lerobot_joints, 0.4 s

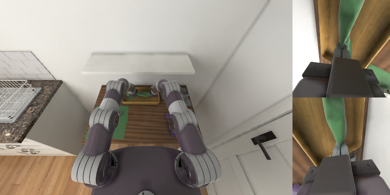R joints -13 80 -9 71 -30 12 -50, 671 -74 51, 48 0 -88, 88 1 48, 7. L joints -8 72 4 65 -18 12 -65, 673 122 53, 46 0 -89, -89 0 -46, 8. Torso joints 807. Base. Head 0 52. Camera 20 0 836, 61 0 -79, 0 -100 0
{"right_j1.pos": -12.9, "right_j2.pos": 79.8, "right_j3.pos": -9.2, "right_j4.pos": 70.8, "right_j5.pos": -30.5, "right_j6.pos": 11.9, "right_j7.pos": -49.5, "right_grip.pos": 7, "left_j1.pos": -7.7, "left_j2.pos": 72.4, "left_j3.pos": 4.0, "left_j4.pos": 64.7, "left_j5.pos": -18.5, "left_j6.pos": 12.0, "left_j7.pos": -65.3, "left_grip.pos": 8, "t1.pos": 807.4, "forward.pos": 0.0, "left.pos": 0.0, "turn_left.pos": 0.0, "pan.pos": 0.0, "tilt.pos": 52.1}

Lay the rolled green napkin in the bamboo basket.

{"right_j1.pos": -12.8, "right_j2.pos": 81.8, "right_j3.pos": -9.3, "right_j4.pos": 67.9, "right_j5.pos": -33.2, "right_j6.pos": 11.5, "right_j7.pos": -46.9, "right_grip.pos": 4, "left_j1.pos": -7.6, "left_j2.pos": 74.3, "left_j3.pos": 4.1, "left_j4.pos": 62.0, "left_j5.pos": -21.1, "left_j6.pos": 11.2, "left_j7.pos": -62.6, "left_grip.pos": 5, "t1.pos": 807.4, "forward.pos": 0.0, "left.pos": 0.0, "turn_left.pos": 0.0, "pan.pos": 0.1, "tilt.pos": 52.0}
